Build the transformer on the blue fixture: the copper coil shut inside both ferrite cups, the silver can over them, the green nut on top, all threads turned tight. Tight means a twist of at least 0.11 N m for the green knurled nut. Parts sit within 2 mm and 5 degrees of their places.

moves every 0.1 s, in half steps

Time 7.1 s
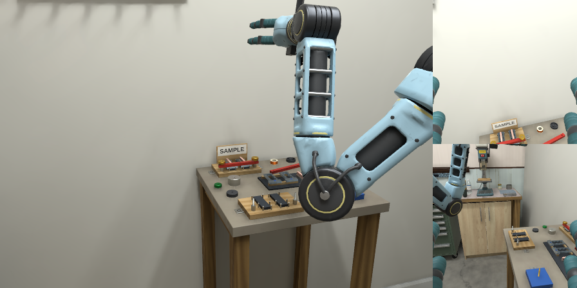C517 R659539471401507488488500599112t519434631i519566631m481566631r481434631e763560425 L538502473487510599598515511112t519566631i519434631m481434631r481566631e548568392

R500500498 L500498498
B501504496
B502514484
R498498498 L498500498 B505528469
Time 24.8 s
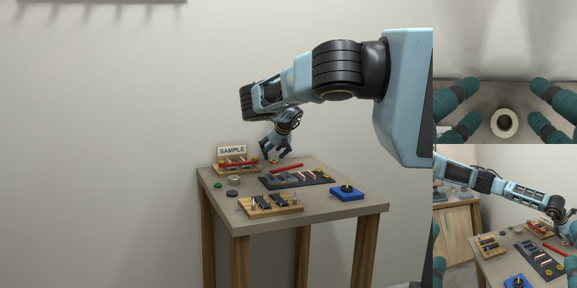C517 R645539471403507522522500598112t519434631i519566631m481566631r481434631e726560391 L553609569485582555596500526044t519530631i519470631m481470631r481530631e526542474

L501518490
L501516494
L500512496
hold
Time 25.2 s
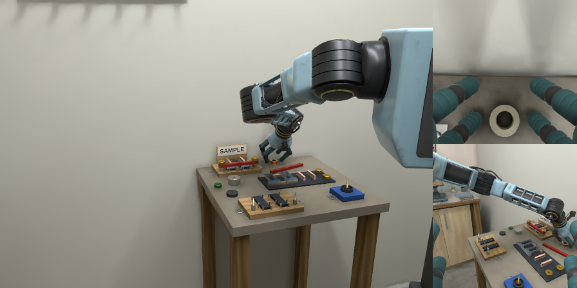C517 R645539471403507522522500598112t519434631i519566631m481566631r481434631e726560391 L553611568485582555596500526044t519530631i519470631m481470631r481530631e527543473

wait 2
L500498498
hold
Lt500490501i500510501m500510501r500495500
hold
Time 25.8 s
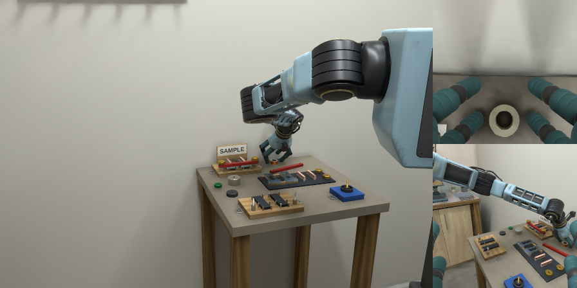C517 R645539471403507522522500598112t519434631i519566631m481566631r481434631e726560391 L553611568485582555596500526035t519525631i519474631m481474631r481528631e527543473

Lt500495500i500505500m500505500r500495500
Lt500497500i500504500m500504500r500494500
Lr500494500
Lt500498499i500504499m500504499r500497499
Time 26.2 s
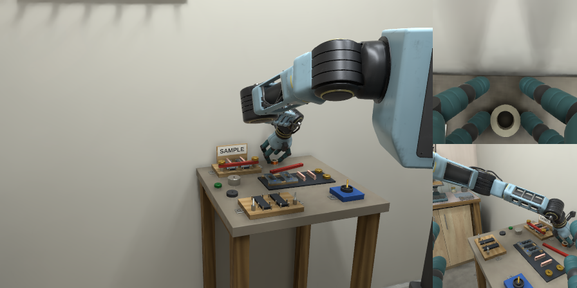C517 R645539471403507522522500598112t519434631i519566631m481566631r481434631e726560391 L553611568485582555596500526025t519520631i519479631m481479631r481522631e527543473

L500488498t500499500i500502500m500501500r500497500
L500468498m500501500
L503442490500506500500m500501500r500497500e474470499
L512414479500516500500r500497500
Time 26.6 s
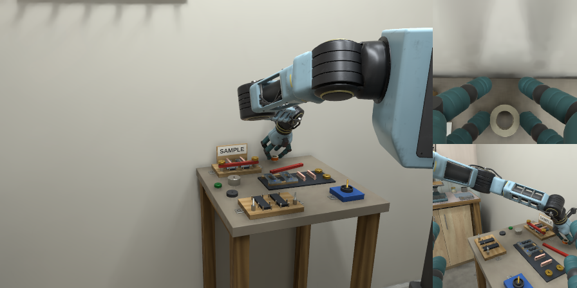C517 R645539471403507522522500598112t519434631i519566631m481566631r481434631e726560391 L554606568486582556597500525023t519519631i519481631m481479632r481521632e525541473

L522410460500528500500m500502499r500497499
L534422439500538500500m500503499r500496499
L544446424500546500500
L551470413500548500500
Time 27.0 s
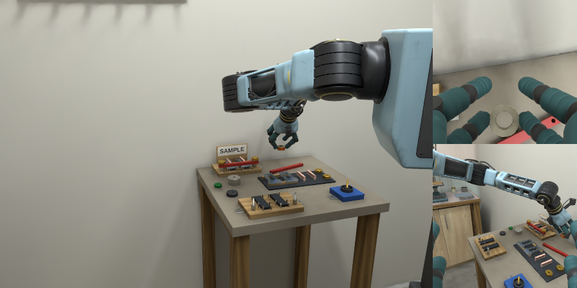C517 R645539471403507522522500598112t519434631i519566631m481566631r481434631e726560391 L560594559497582558600500504023t519519631i519481631m481479631r481521631e515535469

L554486407500550500500m500504499
L556496405498550500500r500496499
L556498403498550500500
L558498404498550498500
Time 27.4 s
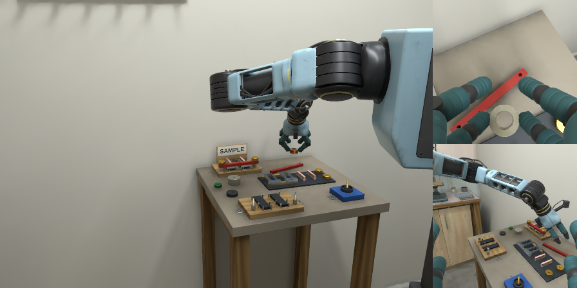C517 R645539471403507522522500598112t519434631i519566631m481566631r481434631e726560392 L569593544513582556597501476023t519519631i519481631m481479631r481520631e507533462

L556500403498552498500m500505499
L556500403498552498500
L556500403498550500500
L556500403500550500500
